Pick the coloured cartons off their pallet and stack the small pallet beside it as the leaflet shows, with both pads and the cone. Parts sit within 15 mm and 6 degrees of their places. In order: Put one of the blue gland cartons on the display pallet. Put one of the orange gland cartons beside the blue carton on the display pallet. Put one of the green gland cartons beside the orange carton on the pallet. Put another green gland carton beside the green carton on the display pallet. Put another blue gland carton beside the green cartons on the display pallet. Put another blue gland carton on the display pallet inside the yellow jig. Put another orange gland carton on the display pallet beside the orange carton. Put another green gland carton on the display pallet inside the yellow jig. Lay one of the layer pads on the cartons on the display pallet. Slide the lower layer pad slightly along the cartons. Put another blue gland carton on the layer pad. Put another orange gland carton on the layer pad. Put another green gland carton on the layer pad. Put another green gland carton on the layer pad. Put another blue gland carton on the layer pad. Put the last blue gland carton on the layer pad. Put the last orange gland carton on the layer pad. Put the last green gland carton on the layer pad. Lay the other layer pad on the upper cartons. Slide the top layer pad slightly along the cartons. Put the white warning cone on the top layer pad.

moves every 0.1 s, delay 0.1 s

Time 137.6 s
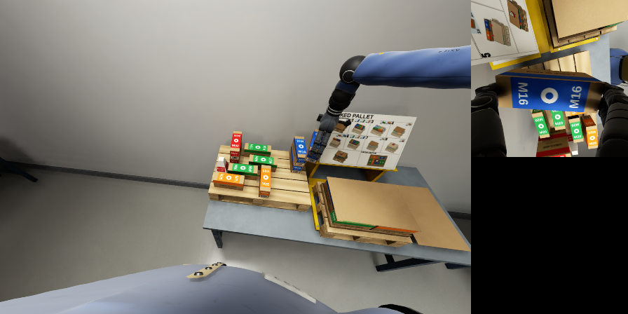C550 R603652395500600501454501411152t500401672i515599673m485598673e655525308

R542497466499518500500t500513506i500485506m500487505
R544497467500518500500
R546497470500518500500e526506460
R547497472499518500500e522505463
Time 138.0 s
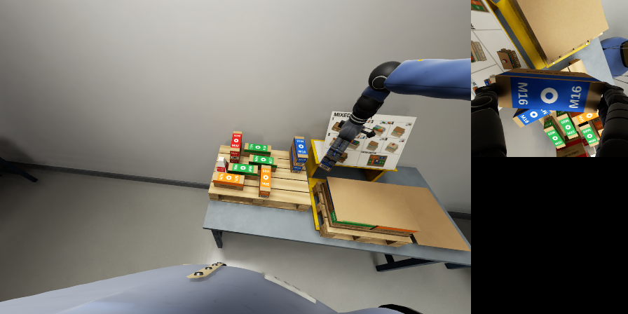C550 R624651379500600501430501429152t500400672i515598673m485597673e671527286

R545497476499518500500e518507468
R543497479499518499500e516507470
R543496482500518499500e514508472
R544496484500518499500e513507472
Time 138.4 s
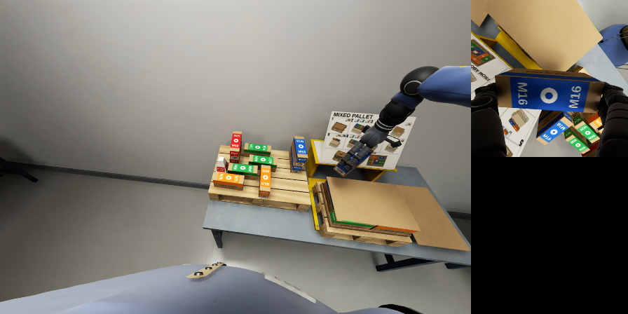C550 R643651370500600500413500450152t500400672i515598673m485597673e679530272

R545497485500518500500e510507477
R546497486500519500500e509506478
R546498488500519499500
R544499490500518499500
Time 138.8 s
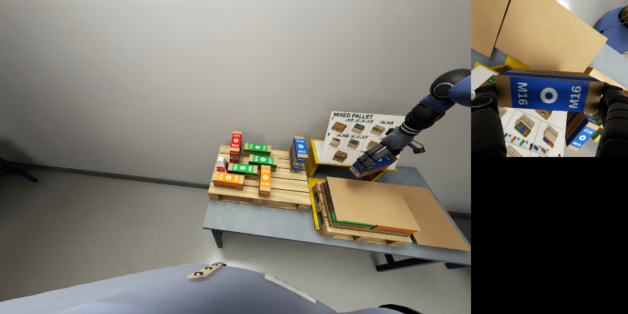C550 R660651364499600501404499472152t500400672i515597673m485597673e682531263

R540503491500518499500
R537507491500518499500
R533514491500517499500
R529521493500515500500e501511501
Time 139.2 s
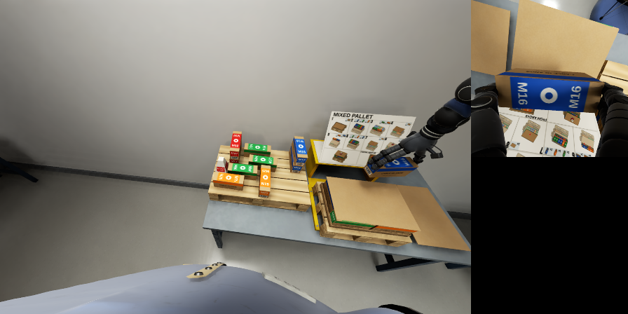C550 R678653361500600500400500499152t500400672i515597673m485597673e684535257

R524533494500509500500e500513505
R519542495e499517509
R511541496t500513506m500487506e499519509
R504532498e498515510
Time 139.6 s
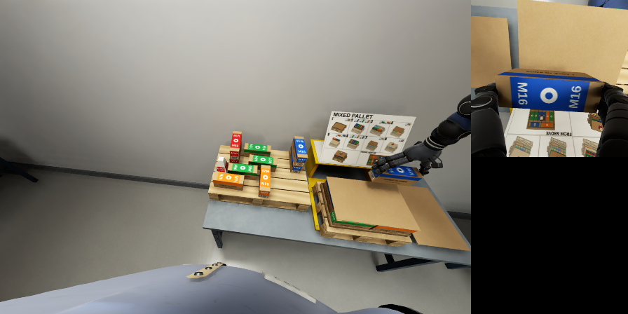C550 R690669358499600499401499514152t500400672i515597673m485597673e685542258

R500516499
R498503499
hold
R498497499
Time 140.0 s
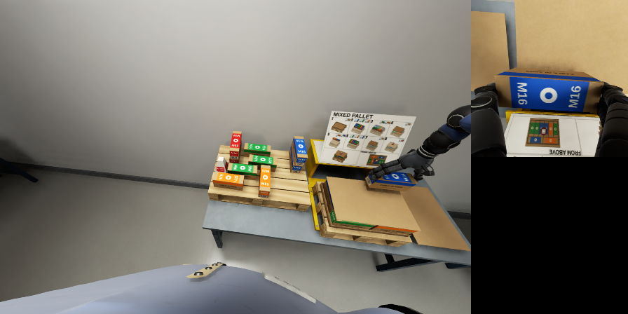C550 R691676358499600500401499513152t500399671i515597674m485597674e684543259

hold
hold
hold
R498497500
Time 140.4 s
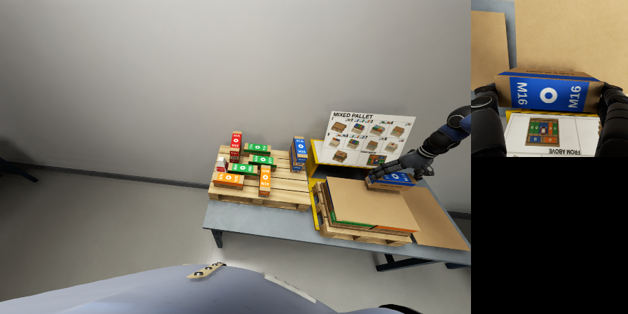C550 R691676358500600500401500513152t500399671i515597674m485596674e684544259

hold
hold
hold
R499499498500500499500
R498502497
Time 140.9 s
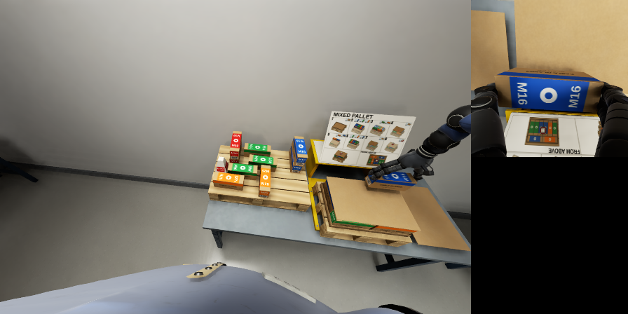C550 R691676358500600500401500513152t500399671i515597674m485596674e684544259

R498509497
R498515499
R499517499
R499515499
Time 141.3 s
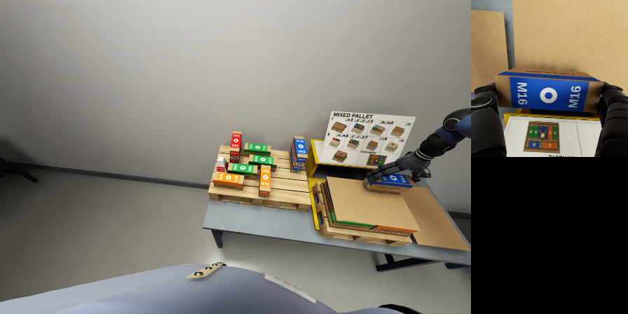C550 R691682358500600500401500513152t500399671i515597674m485596674e684546261

R499507498
hold
hold
hold
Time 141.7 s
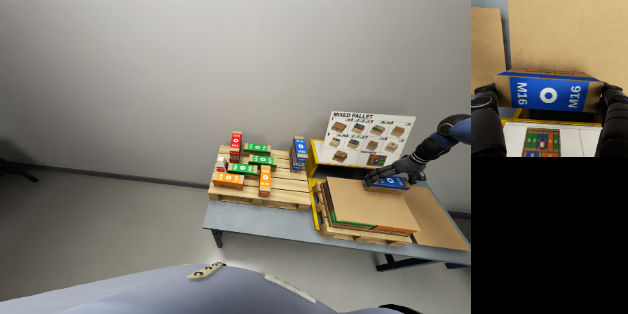C550 R691685358500600500401500513152t500399671i515597674m485596674e684547261

R499498500
hold
Rt500506503i500494503m500493503
Rt500501500i500500501m500500501
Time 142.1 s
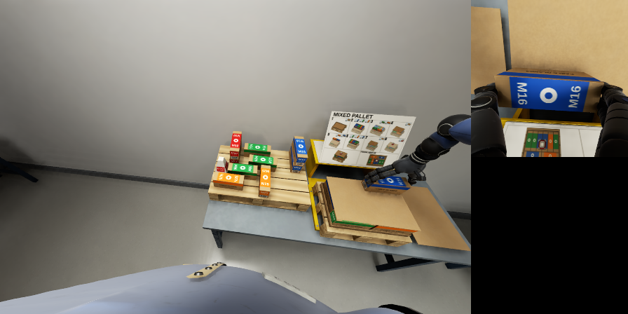C550 R691685358500600500401500513152t500399671i515597674m485596674e684547261

R498497499t500499499i500502499m500502499
R498496499t500498499i500502498m500502498
R497489499t500497498i500503497m500503497
R495476499t500495496i500506495m500506495
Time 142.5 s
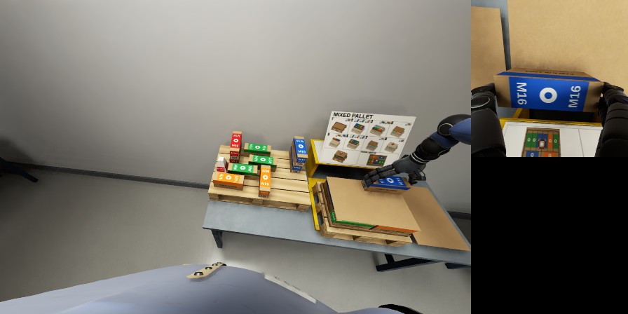C550 R691685358500600500401500513152t500396669i515599672m485599672e684547260

R486468500i500506496m500506496
R471467501
R456476503m500503499
R448489505t500500501
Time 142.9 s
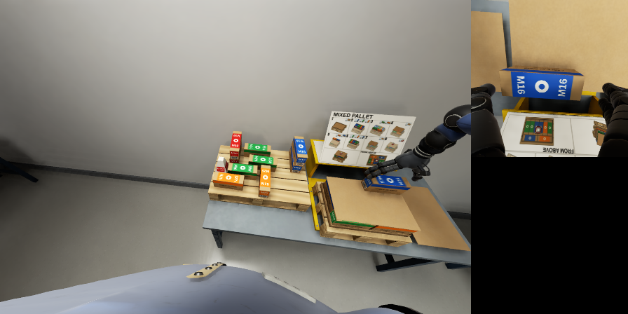C550 R682673359501600501401500513152t500392666i515605668m485605668e685543258

R444500505i500501500
R443504505e493500521
R444505504t500501500
R444504504
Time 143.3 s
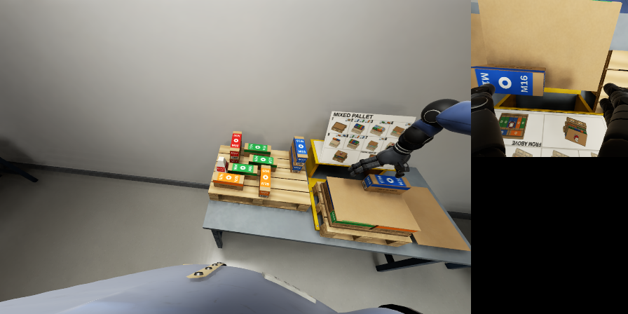C550 R660673361501600500401501513152t500391667i515606668m485606668e682543266

R444504503
R444504504e489503527
R443504504e488502528
R444505504e486504530
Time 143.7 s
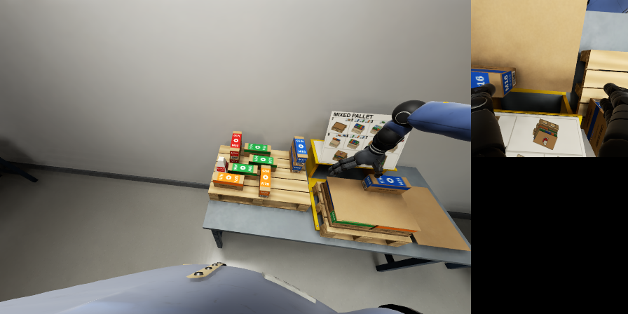C550 R637675363501600500401501513152t500392666i515606668m485606668e678544277

R444505504e486507529
R444503504e484505530
R444504504e483506531
R445504504e480508533
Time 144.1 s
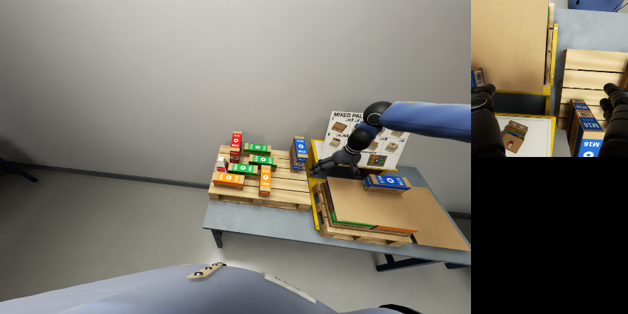C550 R614677365501600500401501513152t500392666i515606668m485606668e671544290

R444504504e478508534
R444505504e478507533
R444503504e475506534
R444504504e473509534
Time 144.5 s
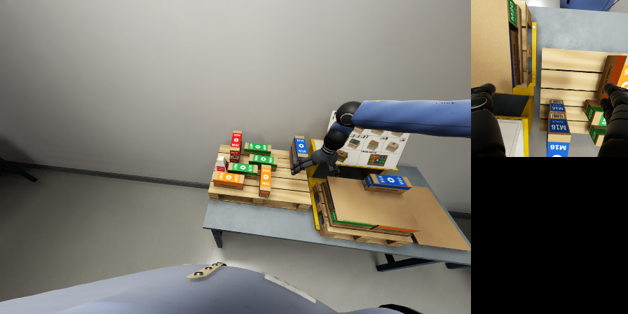C550 R591680367501600500401501513152t500392666i515606668m485606668e661547305

R444505504e471509534
R444504504e470508533
R444504504e468511533
R444505504e466510533
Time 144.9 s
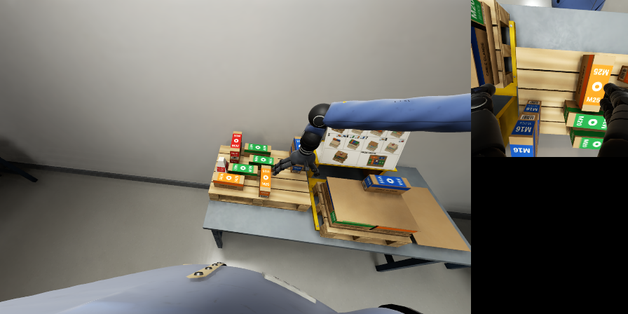C550 R568683369501600500401501513152t500392666i515606668m485606668e647551320

R444504504
R444504503
R444504504
R444504504e458510528
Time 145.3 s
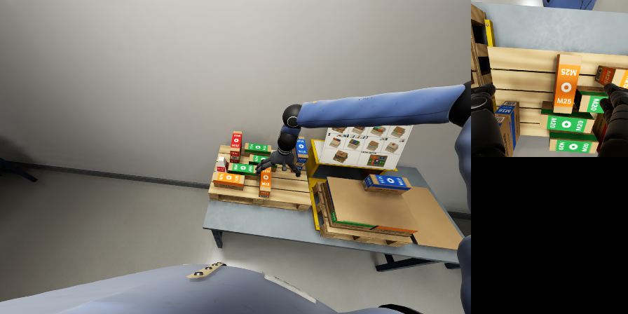C550 R545685371501600500401501513152t500392666i515606668m485606668e631555334

R444504504e457510526
R445504504e456511524
R445505504e456510522
R444506503e456511520
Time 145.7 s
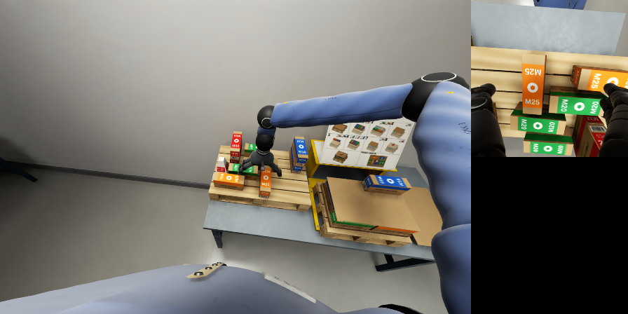C550 R522688374501600500401501513152t500392666i515606668m485606668e612559345

R444504504e455512518
R445504504e452511517
R446504504e455510514
R450503503e456508512
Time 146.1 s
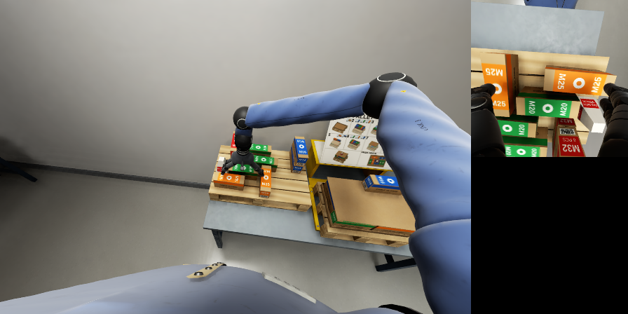C550 R499690376501600500401501513152t500392666i515606668m485606668e591562352

R463502502
R482501500
R496499499500501501500
hold
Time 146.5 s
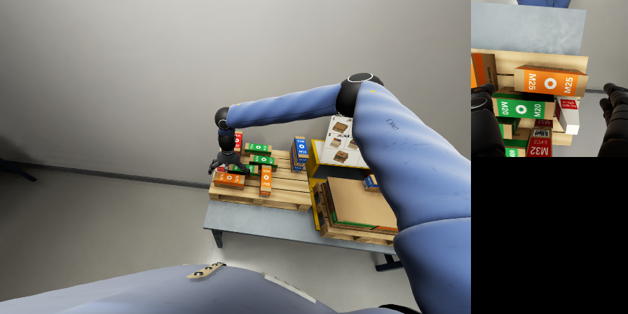C550 R487691377501600500401501513152t500392666i515606668m485606668e583564355

hold
hold
hold
R498500499
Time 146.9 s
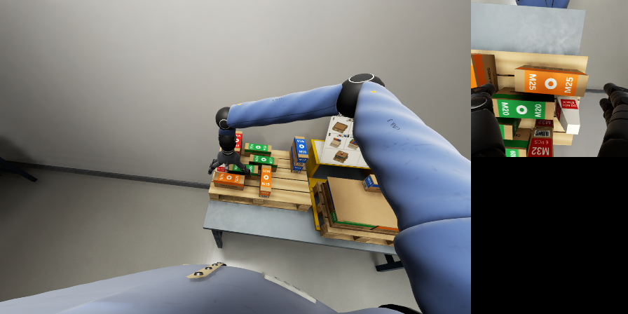C550 R487691377500600500401500514152t500392666i515606668m485606668e583564354

hold
hold
hold
R499510501501501500500
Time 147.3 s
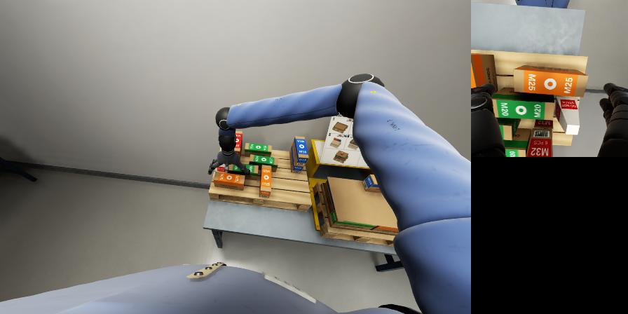C550 R487691377500600500401500514152t500392666i515606668m485606668e583564354

R498522502501503500500
R498528501
R498526500
R499523499
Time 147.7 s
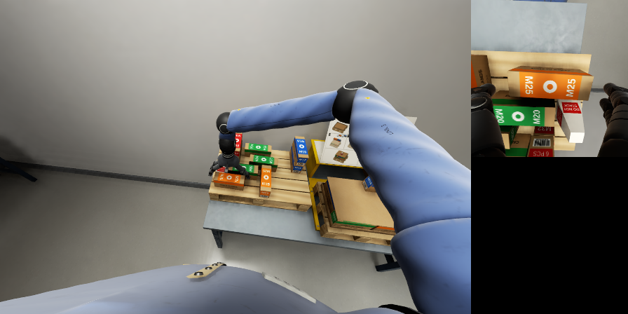C550 R487700378500600500401500517152t500392666i515606668m485606668e582572354

R499519499e496511499
R499511499
hold
hold
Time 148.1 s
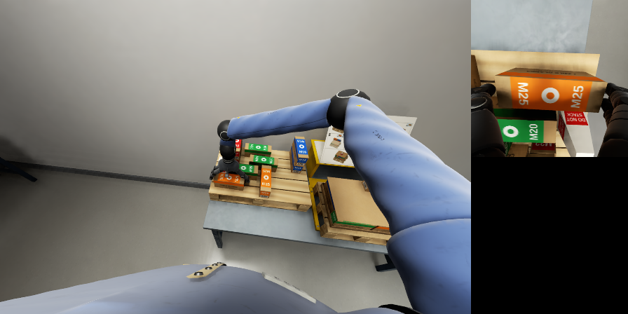C550 R487708378500600500401500517152t500392666i515606668m485606668e581575354

hold
hold
Rt500505504i500495504m500495504
hold
Rt500505504i500494504m500494504
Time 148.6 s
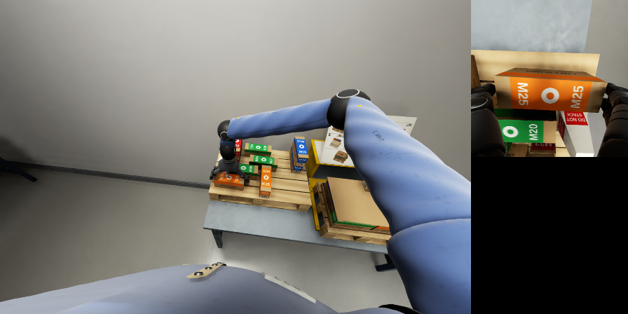C550 R487707378500600500401500517152t500395669i515604670m485604670e581575354

Rt500506504i500498501m500497502
Rt500502501i500497501
Rt500507503i500493503m500494503
Rt500513506i500487506m500488506
Rt500518508i500484507m500483507
R500492499
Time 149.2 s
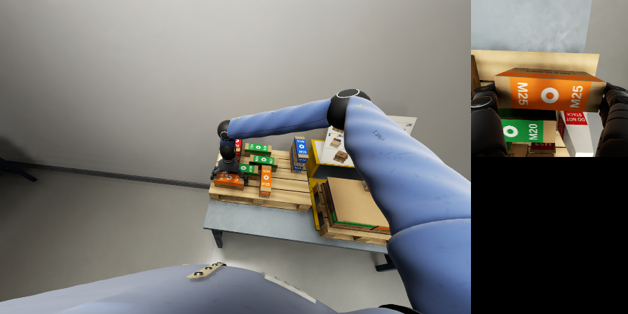C550 R487707378500600500401500517152t500400672i515600672m485600672e581575354

R502479499m500486506
R507464499
R517454498m500488505
R529456497e532468495
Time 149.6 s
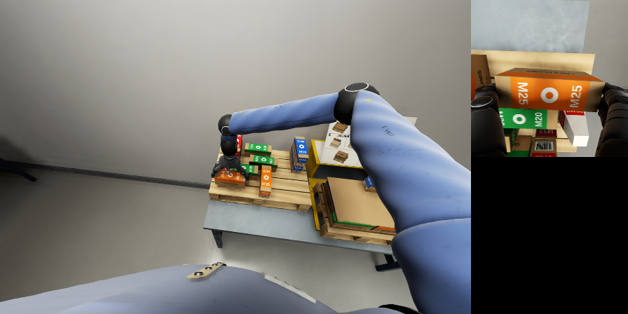C550 R491695377500600501401500517152t500401672i515599673m485599673e587567353

R540464496
R548475495
R552483496
R554488495499499499500e547489481
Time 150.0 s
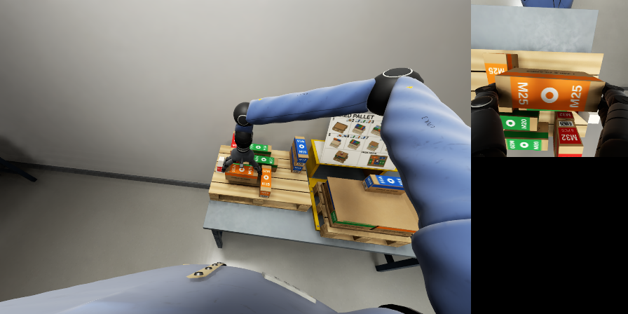C550 R510683375500600501401500517152t500401672i515599673m485599673e606558348

R554489495e546488479
R553489495e545488478
R553490495e546491475
R553489495500500500500e546489472
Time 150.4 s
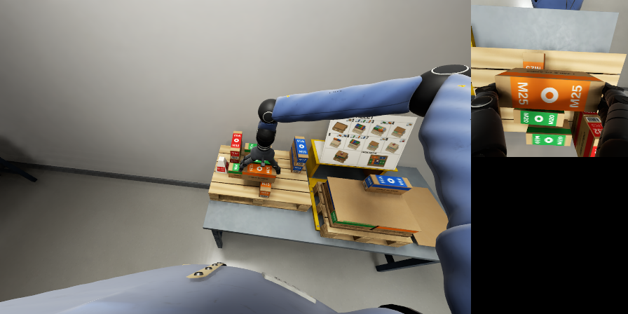C550 R533679374500600501401500515152t500401672i515599673m485599673e625552338

R554488495
R554489495
R553491494
R553488495e537491467
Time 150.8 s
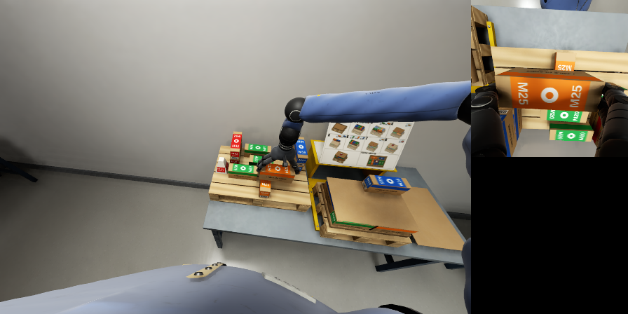C550 R553677372499600501401499515152t500401672i515599673m485599673e639550328

R553488495500499499500e536488466
R553488495e533489466
R553488495e530492466
R554490494499500499500e529495465
